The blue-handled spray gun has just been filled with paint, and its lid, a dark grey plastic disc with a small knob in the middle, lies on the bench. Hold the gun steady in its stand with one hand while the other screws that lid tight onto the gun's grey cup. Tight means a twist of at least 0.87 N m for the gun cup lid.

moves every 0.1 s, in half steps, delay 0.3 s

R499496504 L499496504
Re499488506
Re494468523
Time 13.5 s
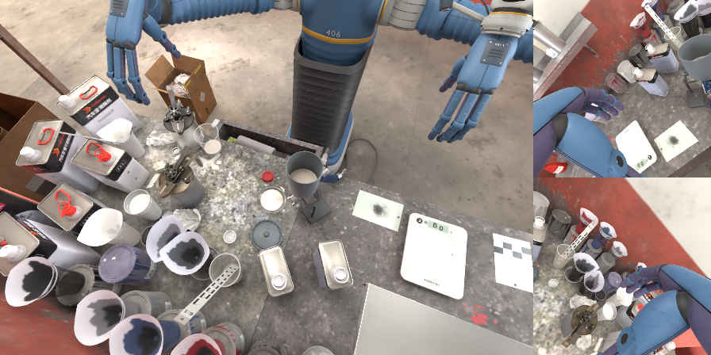C563 R434588352500600500464500407116t515473639i523611642m506611642r489611637e395611459 L584609338500600500536500593116t515527639i523389642m506389642r490388637e696618386

R499496504e494454532
Re494452536
Re496452535
R498498502e500452533
Re502452532
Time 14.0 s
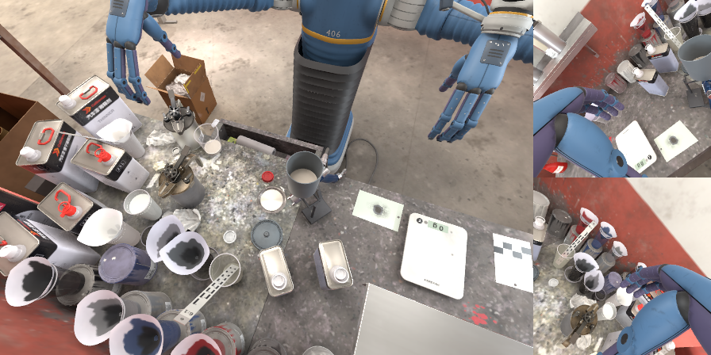C563 R434588352500600501464501407116t515473639i523611642m506611642r489611637e394605464 L584609339500600500536500593116t515527639i523389642m506389642r490388637e696618386

Re505450530
Re508448531
Re510450531
Re513450526
Re515452526
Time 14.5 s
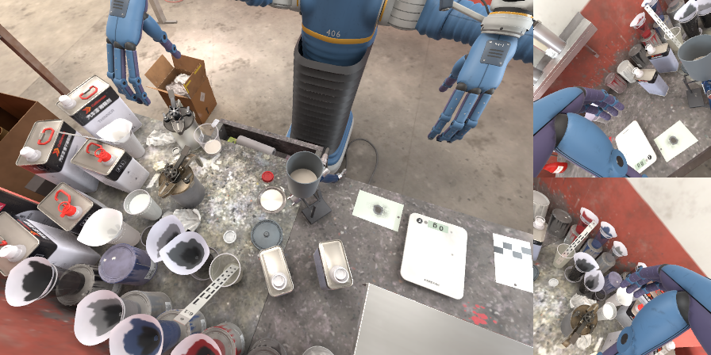C563 R434588352500600501464501407116t515473639i523611642m506611642r489612637e394588476 L584609339500600500536500593116t515527639i523389642m506389642r490388637e696618386

Re519450525
Re520452523
Re524448522
Re526448522
Re526456518
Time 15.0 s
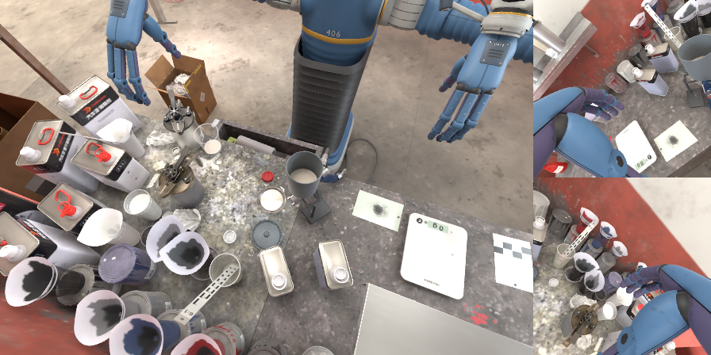C563 R434589352500600501464501407116t515473639i523611642m506611642r489612637e398576482 L584609339500600500536500593116t515527639i523389642m506389642r490388637e696618386

hold
hold
R496498503
L498496502
hold
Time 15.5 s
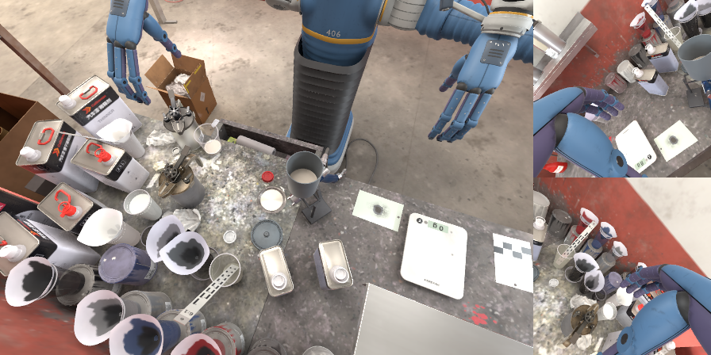C563 R434588352500600500464500407116t515473639i523611642m506611642r489612637e403564489 L584609339500600500536500593116t515527639i523389642m506389642r490388637e696618386

hold
Ri498500500m499490500r500497500
Ri496500500m498457491r499476498
Ri494500500m499433466r500435479
Ri494500500m501440450r501428449
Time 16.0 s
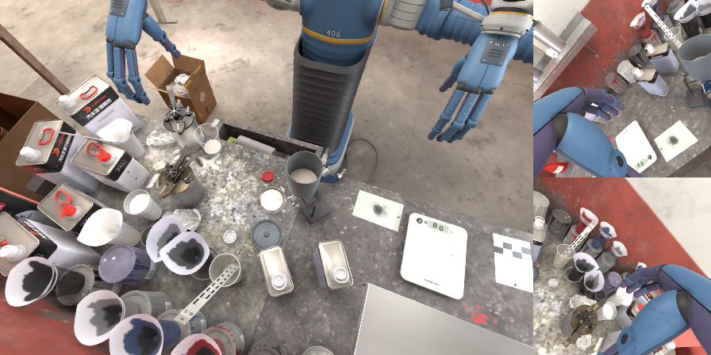C563 R434588352500600500464500407116t515473639i523611642m506611642r489611637e403565489 L584609339500600500536500593116t515527639i523389642m506389642r490388637e696618386

Rm501468456r502449442
Rm501492474r502483461
Rm501498488
Rm501499493r501500492
Rr500501494
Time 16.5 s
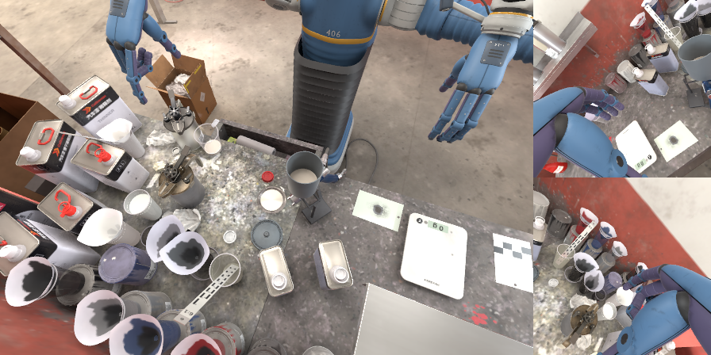C563 R434588352500600500464500407085t515473639i515611642m506535590r490531583e403565489 L584609338500600500536500593116t515527639i523389642m506389642r490388637e696618386

Lt500504499i500495498m500498499r500499500
Lt500511494i500487492m500491495r500494497
Lt500517489i500486489m500487491r500488492
Lt500523485i500486489m500485489r500486490
Lt500512489i500487490m500485488r500485489
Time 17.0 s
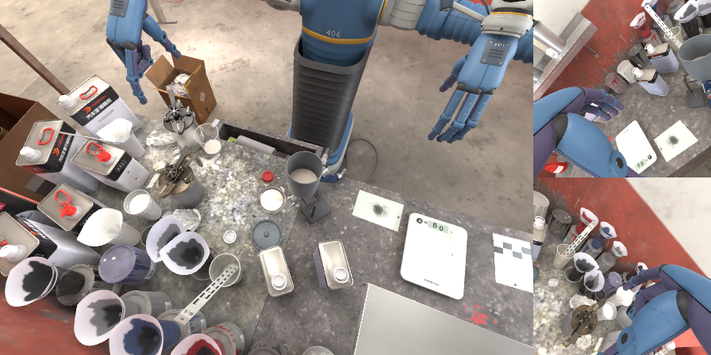C563 R434588352500600500464500407085t515473639i515611642m507534581r491531571e403565489 L584609338500600500536500593116t516526639i523384640m506386641r489387637e696618386

Lm500489492
Lt500503496m500493495r500491493
hold
R500502500 L494498503498498502500t500501499
R510524488497500496500 L482508501499494516500
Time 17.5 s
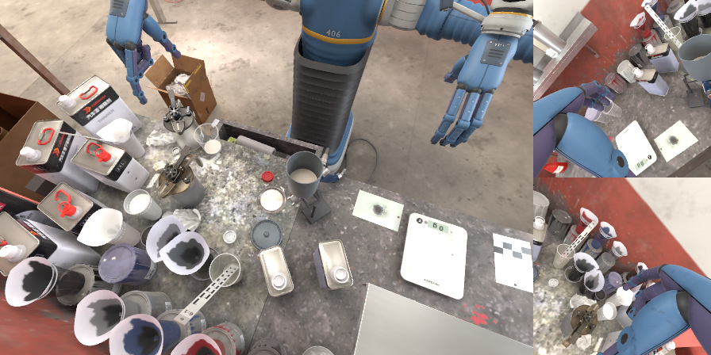C563 R434588352500600500464500407085t515473639i515611642m507534581r491531571e403565489 L584609338500600500536500593116t515549623i523366625m506366626r489367623e696618386

R520548474497498492500e499516472 L469520497499490529500
R528566462498498490500 L463528497500488535500
R533572457496498489500 L461528497498486535500
R533580455496498489500 L461528497498486535500
R531578458496498489500 L461526497498486535500
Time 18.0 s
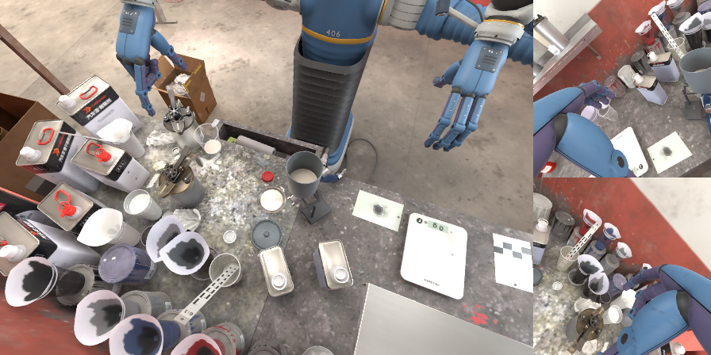C563 R438597346504600499465501406085t515473639i515611642m507534581r491531571e403567485 L578613338483598499529506595116t515550622i523365625m506365625r489364620e698623387

R533576457496498489500e502532455 L461528499499488537500
R533576457494498489500e504532455 L461528499499488537500
R535576455494498489500e504538453 L461528499498486535500
R533580455496498489500e504542453 L459530499500486535500
R531580456496498489500e505544450 L459530497501488536500
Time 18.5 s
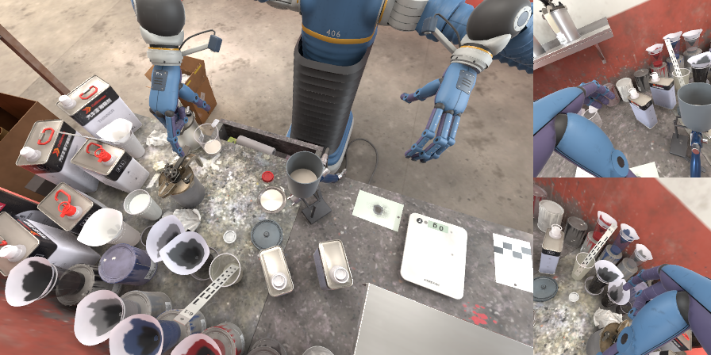C563 R447617335513599497467501406085t515473639i515611642m507534581r491531571e402574476 L567620336455589495515513598116t515550622i523365625m506365625r489364620e702630389

R531578456496498489500e507544450 L459530497498488535500
R533576455496498489500e509546450 L460530501498486535500
R533576457494498489500e511548447 L460530501498486535500
R533580457494498489500e511550449 L459532499498488535500
R533578455496498487500e515550448 L457532498498488535500
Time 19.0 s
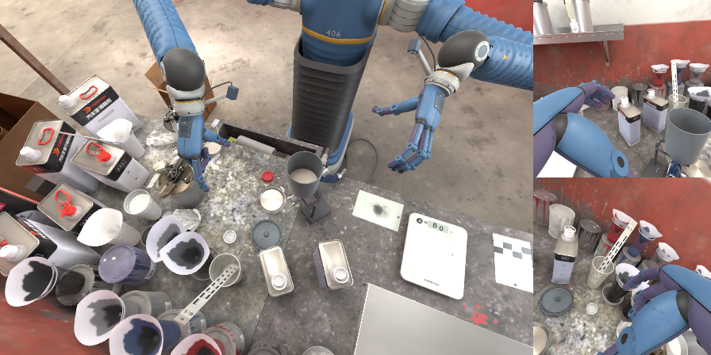C563 R456639322523597494469501405085t515473639i515611642m507534581r491531571e403584465 L555628334431571487498516599116t515550622i523365625m506365625r489364620e704638390

R533576455496498489500e517556446 L457532500499486537500
R533578455496498489500e519558446 L457534500501486536500
R533576457494498489500 L455532500498486535500
R533572459494498489500 L455530500498486535500e459564477
R528568462496500491500 L455532498498488535500e455570478
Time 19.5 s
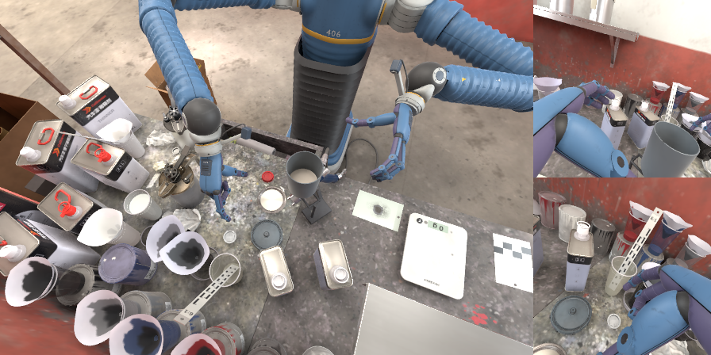C563 R466660309533594491471501404085t515473639i515611642m507534581r491531571e406596452 L543636333414545477481514597116t515550622i523365625m506365625r489364620e701649388

R525558467496500491500 L455532498498488535500e447580479
R521548472497500492500 L455532500498486535500
R516538479497498494500 L458528502500488533500e437598487
R508520490 L474514503500492520500e458568493
R502504500498500498500 L492504501e484530499
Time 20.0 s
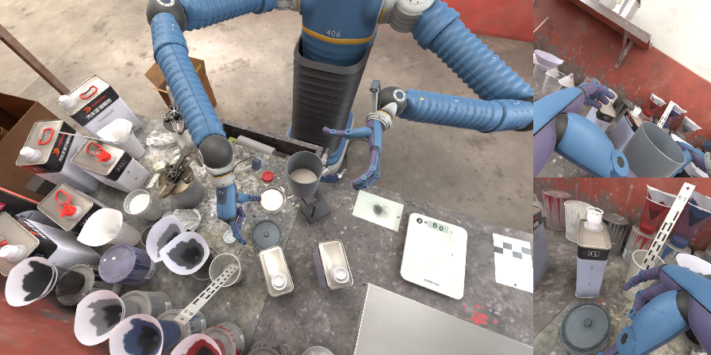C563 R475680297543590488472501404085t515473639i515611642m507534581r491531571e412611440 L530645331407513465465505594116t515550622i523365625m506365625r489364620e688671382

hold
hold
hold
hold
R496496503 L496494503
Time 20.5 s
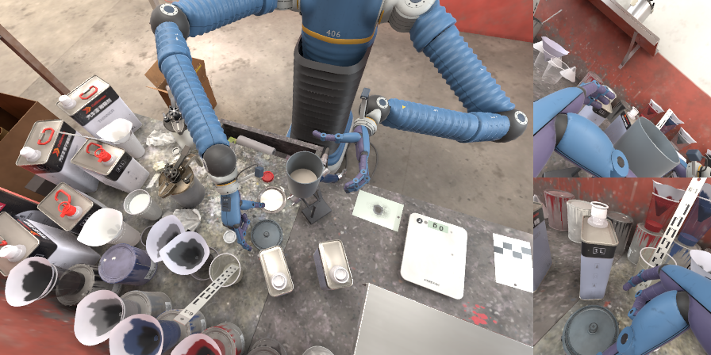C563 R476683296544589487473500404085t515473639i515611642m507534581r491531571e412613438 L527646331408504461462502592116t515550622i523365625m506365625r489364620e683679381

R497494505 L497492505
L497494505
R499496504
hold
Rt500501500 Lm500501500r500501500
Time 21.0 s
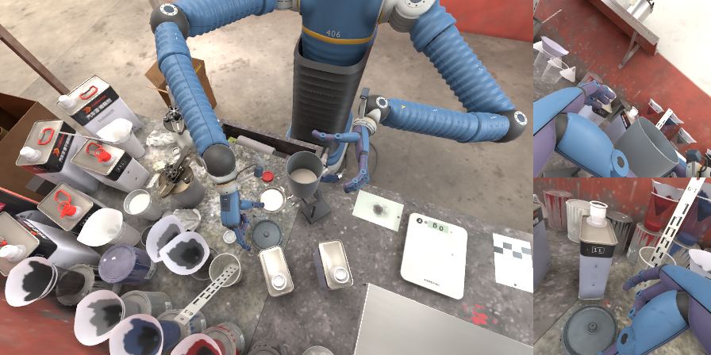C563 R476683296544589488473500404085t515473639i515611642m507534581r491531571e412613438 L527646331408505462462502592116t515550622i523365625m506365625r489364620e682679381

R504512501i500499500 L481502495t500497504i500504504m500504504r500504504e475528494
R514536499 L453512486t500496505i500505505m500505505r500505505e435566489
R520556496 L433520478i500505504m500505504r500505504e413590489
R522558496 L428520472t500496504i500506505m500506505r500506504e412572487
R520552498 L435516475t500496504i500506504m500505504r500506504e426542485
R516544499 L444512482t500496504i500506504m500505504e441524486
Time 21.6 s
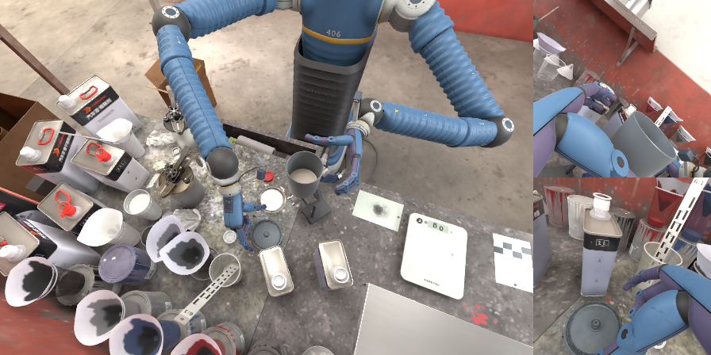C563 R478688296544589488473500404083t515474639i515610642m507534581r491531571e413615437 L520648329408505462462502592116t515546626i523369629m506369629r489368624e676685380

R512532500 L457510485t500495504i500506504m500506504r500504504e453518490
R510526500 L466508490t500494503i500505504m500505504r500504503e464514492
R506516501 L479504494i500505503m500505503r500505503
R502504502 Li500505503m500505503r500505503
L498496500t499504498i500505503m500506503r500505503
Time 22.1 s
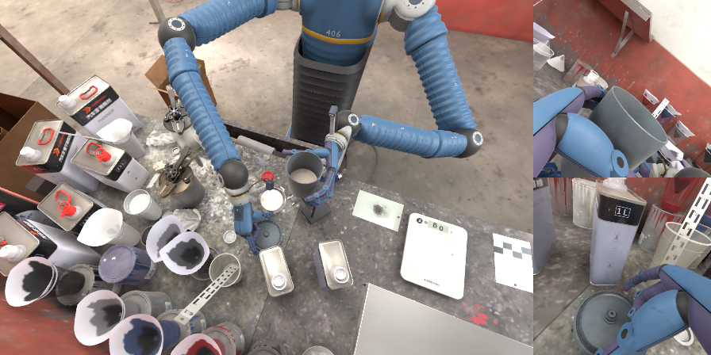C563 R482701294544589488473500404083t515474639i515610642m507534581r491531571e416620433 L506653322408505462462502592116t516537634i523378636m506377635r490376630e659696376

Rt500501501 Li500504503m500505503r500504503
Li500505503m500505503r500504503
Li500506502m500505502r500505503
Li500506501m500505501r500505502
Rt499501500 L503494504t500502499i500505501m500505501r500506501
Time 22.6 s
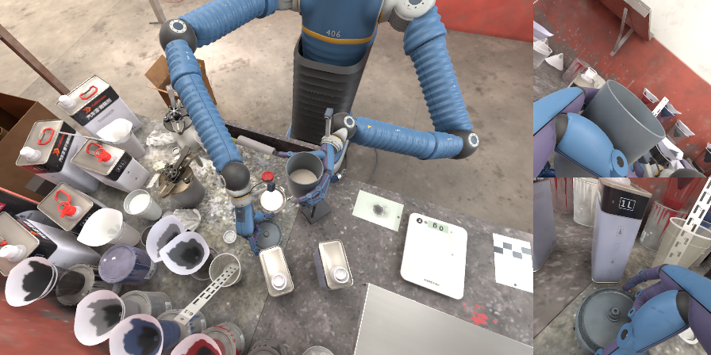C563 R483703294544589488473500404084t516474639i515610642m507534581r491531571e417621432 L504654322408505462462502592116t515540632i523385640m506385640r490383635e656697376

Li500505500m500504500r500505501
L501496504i500505500m500506500r500504500
Lt500503498i500504500m500505500r500506500
Li500505500m500506500
Rt499502500 Li500505500m500505500r500506500
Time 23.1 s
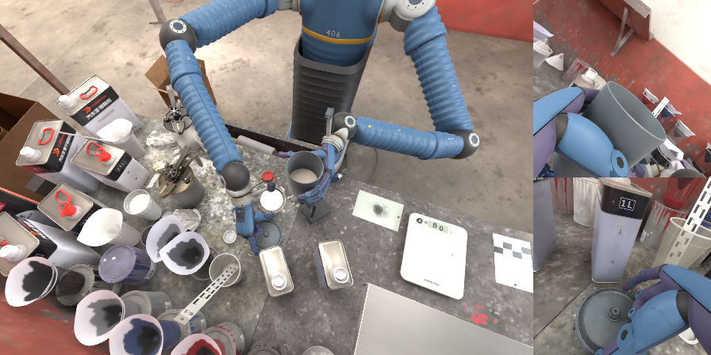C563 R483703294544589488473500404084t515473639i515610642m507534581r491531571e417621432 L504653322408505461462502592116t515538633i523394642m506393642r490391637e656697376

Rt499501500 Li500505500m500505500r500506500
Rt499499499 Li500505500m500505500r500506500
Rt499497499 Li500505500m500505500r500506500
Li500499500m500505500r500506500
Rt500510504i500498500 Lm500505500r500506500
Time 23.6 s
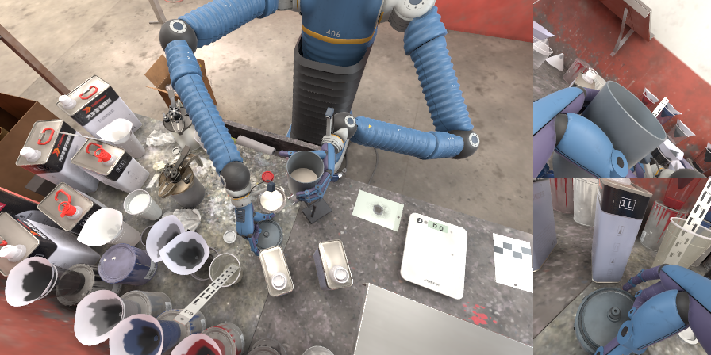C563 R483703294544589488473500404083t515474638i515610642m507534581r491531571e417621432 L504654322408505461461502592116t515541631i523402642m506402642r490401637e656697376

Rt501522504i500495500 Lm500505500r500505500
Ri500495500 Lm500505500r500505500
Ri500495500 Lm500505500r500505500
Rt500511504i500488502m500500499r500500499 Lm500505500r500505500
Rt500525507i501468502m500500496r500500496 Lm500505500r500505500
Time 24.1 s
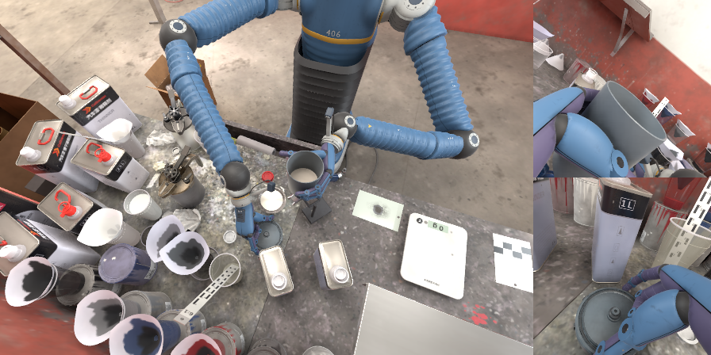C563 R483703294544589488473500404070t515487640i515608642m507534581r491531571e417621432 L504654322408505461461502592116t515541631i523401642m506410642r490410637e656697376

Rt500543505i501451498 Lm500505500r500505500
Rt501549503i502450496m500500496r500500496 Lm500505500r500505500
R499492504m500500496r500501496 Lm500505500r499500500
R496466511500494500500m500500496 Lm500505500
R493438518498488500500t501547503i501450495m500500496r500501496 Lt500491505i500506501m500502500
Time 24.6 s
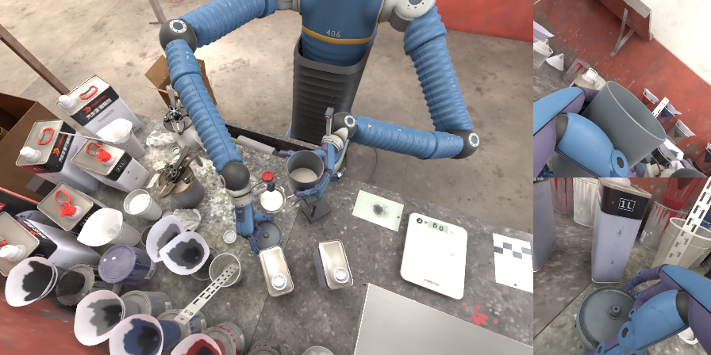C563 R483703294544589488473500404065t515489644i515604643m507534577r491532567e417621432 L504654322408505461461502592116t515541631i523401642m506418642r490416637e656697376

R491408520498484500500t503546503m500500496r500501497 Lt499477511i499516500m500506498r500504500
R492394522500482500500e483484519 Lt499463514i499525499m500511497r501507499
R493386518500482500500t504544503i501447496m500500496r500501497 Lt499465511i499521498m500514496r501508499
R494384513500482500500 Lt500464507i499523497m500524494r501511498
R496388511500480500500t505544503m500501497r500501497 Lt500464506
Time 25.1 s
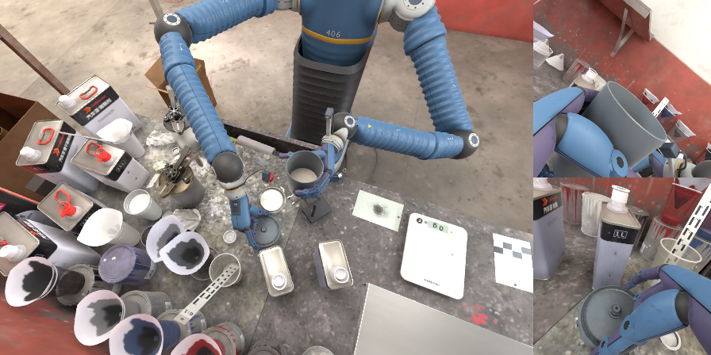C563 R481686298545589492483500401063t513492644i515607642m507534570r491533561e412617437 L504653322408505461461502592095t515527639i522412642m506420642r489416637e656697376

R501388508500478500500 Lt500465506r500511498
R508386509500478500500t504543503m500502499r500502499e515486491 Lt500463510r500511498
R516386511502478498500e522480486
R525388514500478498500
R534398520500478500500
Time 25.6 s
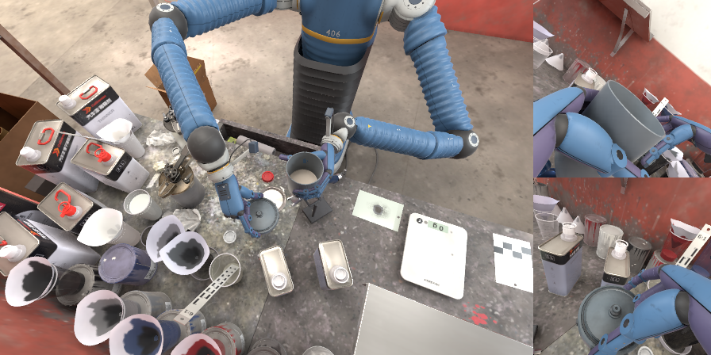C563 R481660300545589500499500400064t514492644i514606642m507535567r491534558e411614440 L504654322408504461461502592102t514530635i522409640m506418644r489413638e656697376

R548406530500476500500i502446495m500500499
R562418542500476500500 Lt500465509r501511498
R568438553500478500500e513482496
R572452558500480500500e510482498 Lt500466509
R565468557500484500500t501543503i504446496 Lt500466510
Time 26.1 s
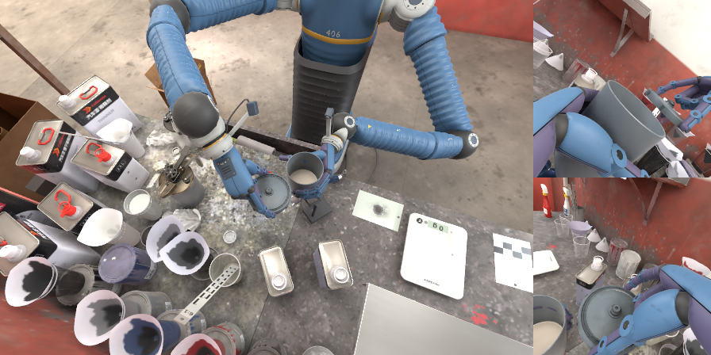C563 R490633306544589509521500402064t515492645i513606642m507537566r491536558e416607438 L504654322408504461461502592100t515528637i522409640m506418644r489413638e656697376

R558480550502488498500
R547488544502490498500
R535492536500492500500
R518494521 Lt500467510
Rt503542503
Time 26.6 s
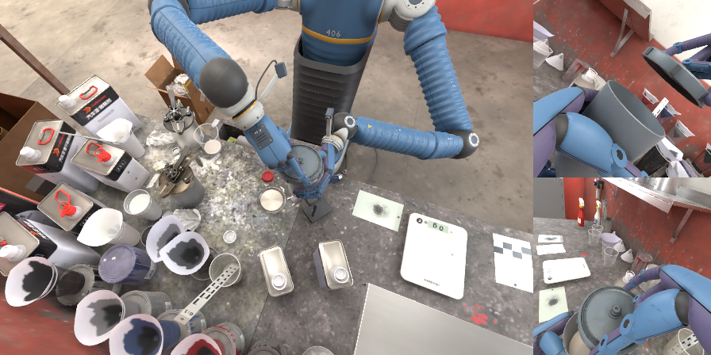C563 R508624320543589516535500406065t513492644i514606642m507537566r491536558e417601439 L504654322408504461461502592101t514530636i522409640m506418644r489412638e656697376

hold
hold
Lt500470508i500526499
hold
R501494504
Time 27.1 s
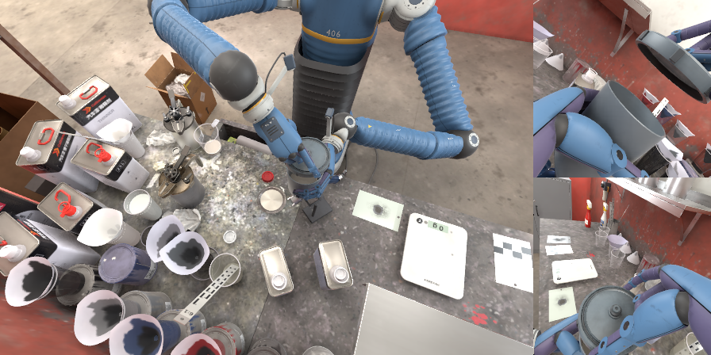C563 R511624323542589517537500407064t513492645i514606642m507537566r491536558e416601439 L504654322408504461462502592099t515528637i522409640m506418644r489412638e656697376

Lt500469510i499526500
Ri503445495
hold
hold
R499500504 Lt500470509i499528499m499526491
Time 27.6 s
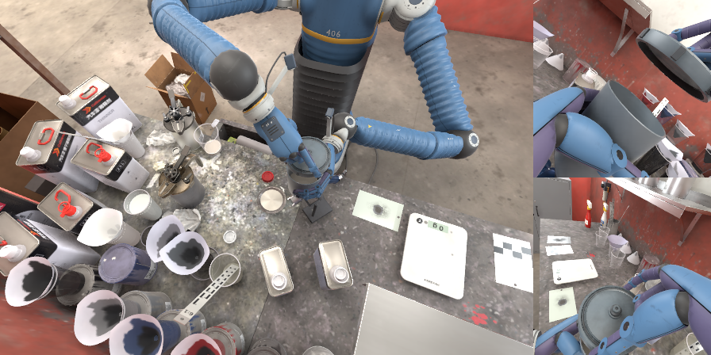C563 R512623323542589517537500407064t513492645i514606642m507537566r491536558e416601439 L504654322408504461461502592101t515530636i523409641m506418644r490412638e656697376

R497520505502500500500
R495542505504500499500e497520494
R495550505506500499500
R497544505t504541503
R499538504 Lt500470508
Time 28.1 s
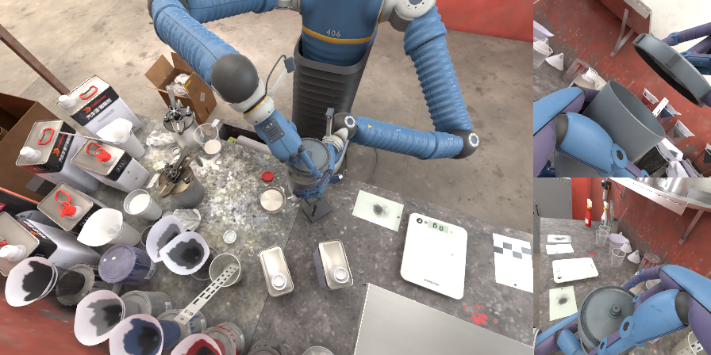C563 R511627324542589518537501407064t513492644i516606642m507537566r491536558e416602439 L504654322408504461461502592099t515528637i523409641m505418644r489413638e656697376

R499532504
R499524504
R499516504500502500500
R499510504502512502500 Lt500470509r501511499
R499508506502524502500t504541503
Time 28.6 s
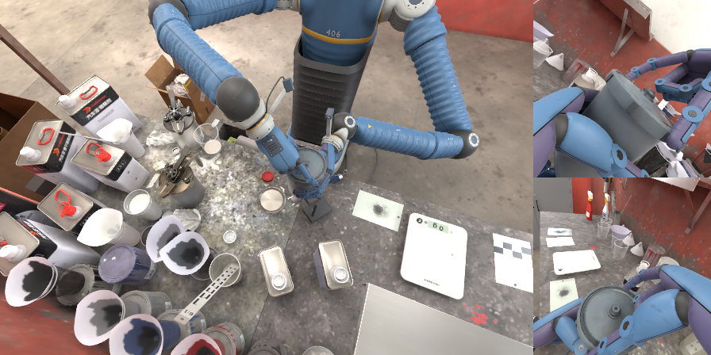C563 R511638324542588520537503407065t514491644i516605642m507537566r491536558e414607439 L504654322408504461461502592100t515529637i523409641m505418644r489413638e656697376

R500506510502544502500e495442529
R502506512502562502500
R502506512502570502500t506541503i498446495
R506504511502570502500
R506504511502570502500
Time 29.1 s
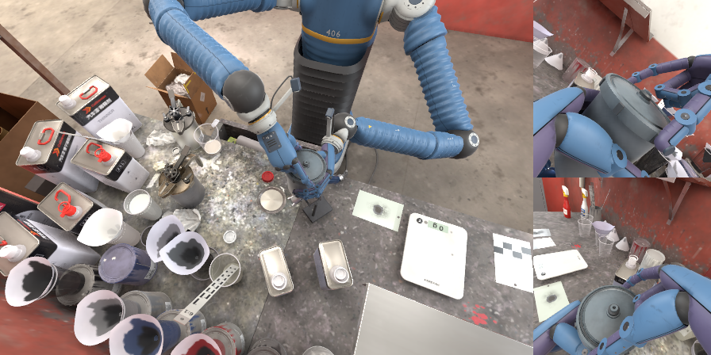C563 R511639325546588509515502401065t514491644i519605642m507537566r491536558e412601443 L504654322408504462462502593101t515529636i523409641m505418644r490413639e656697376

R508498511502572500500
R510500510500576500500e579414496
R512500510500580502500e593422485
R512500508502582502500e603436473
R511500504502582502500t501540503i501444496e605456461
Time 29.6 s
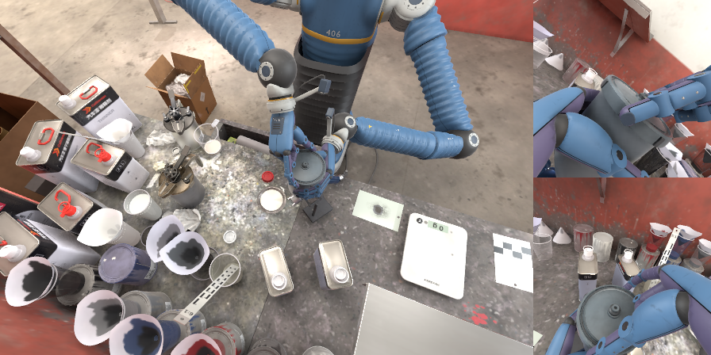C563 R512640325543588481453504412065t517491645i516605642m507537565r491536558e421574451 L504654322408504462462502592101t514529636i523409641m505418644r490413639e656697376

R511500502502582502500e592490445
R511500502502584502500e590506437
R511500502500584500500e601506439
R512500500500584500500e611506441
R512500498502584502500e611518439
